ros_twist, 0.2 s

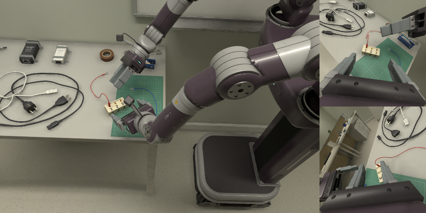R 642 -17 117, 59 64 -49, 40 -76 -51, 44. L 594 85 90, 47 -67 -57, -80 -60 6, 94. Camera 513 578 834, -3 -57 -82, -100 -1 5

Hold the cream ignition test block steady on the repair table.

right_twist: {linear: {x: 0.022, y: 0.030, z: -0.045}, angular: {x: -0.82, y: -0.79, z: 0.84}}
right_gripper: {position: 0.044}
left_twist: {linear: {x: 0.092, y: -0.036, z: -0.044}, angular: {x: 0.10, y: -0.06, z: -0.18}}
left_gripper: {position: 0.094}
